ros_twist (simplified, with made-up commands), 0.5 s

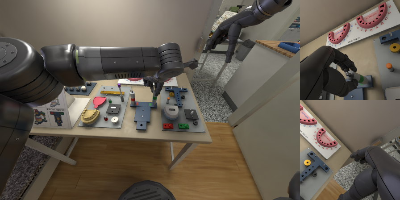R 507 -358 1107, 0 0 -100, 100 0 0, 96, tips 15 -12 123, 21 106 124, 4 106 125, -13 107 122, -28 104 102. L 515 -128 934, 0 -1 -100, -99 -12 1, 14, tips 15 -31 124, 25 -59 126, 6 -60 125, -10 -43 56, -22 -42 51. Base. Camera 171 -21 1250, 67 -16 -72, -20 -98 3

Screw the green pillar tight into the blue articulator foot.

right_twist: {linear: {x: 0.000, y: 0.000, z: 0.000}, angular: {x: 0.00, y: 0.00, z: 0.00}}
right_gripper: {position: 0.096}
right_thumb: {thumb_x: 0.000, thumb_y: 0.000, thumb_z: 0.000}
right_index: {index_x: 0.000, index_y: 0.000, index_z: 0.000}
right_middle: {middle_x: 0.000, middle_y: 0.000, middle_z: 0.000}
right_ring: {ring_x: 0.000, ring_y: 0.000, ring_z: 0.000}
right_little: {little_x: 0.000, little_y: 0.000, little_z: 0.000}
left_twist: {linear: {x: 0.002, y: 0.001, z: -0.025}, angular: {x: 0.02, y: 0.00, z: 0.00}}
left_gripper: {position: 0.000}
left_thumb: {thumb_x: 0.000, thumb_y: 0.000, thumb_z: 0.000}
left_index: {index_x: 0.000, index_y: 0.000, index_z: 0.000}
left_middle: {middle_x: 0.000, middle_y: 0.000, middle_z: 0.000}
left_ring: {ring_x: 0.000, ring_y: 0.000, ring_z: 0.000}
left_little: {little_x: 0.000, little_y: 0.000, little_z: 0.000}
cmd_vel: {linear: {x: 0.000, y: 0.000}, angular: {z: 0.000}}
